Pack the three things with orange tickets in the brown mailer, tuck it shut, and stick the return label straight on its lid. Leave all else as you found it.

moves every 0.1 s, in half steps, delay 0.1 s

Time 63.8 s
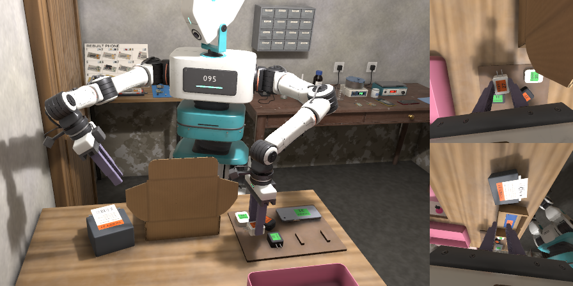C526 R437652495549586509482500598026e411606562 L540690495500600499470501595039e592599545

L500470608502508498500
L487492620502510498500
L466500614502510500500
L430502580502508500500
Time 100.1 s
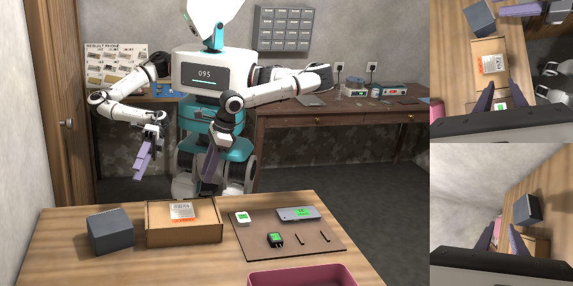C526 R444660516481532407494594533040e392638617 L499663521474597496483500599040e587584548

hold
hold
hold
hold
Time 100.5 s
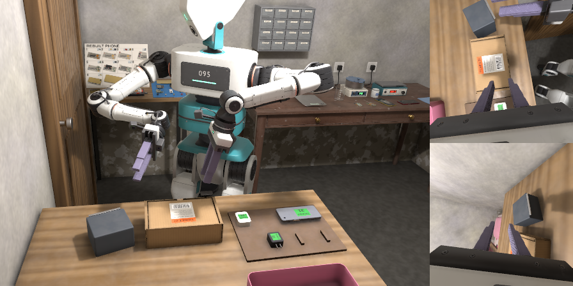C526 R444660516481532407494594533040e392638617 L499663521474597496483500599040e587584548

hold
hold
hold
hold
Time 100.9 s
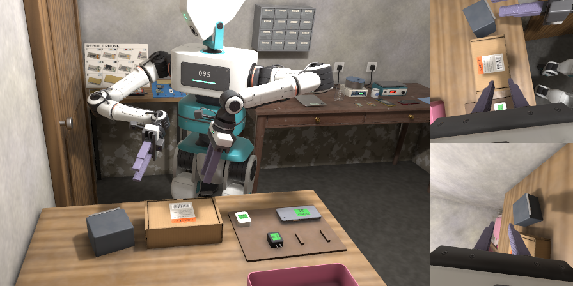C526 R444660516481532407494594533040e392638617 L499663521474597496483500599040e587584548

done
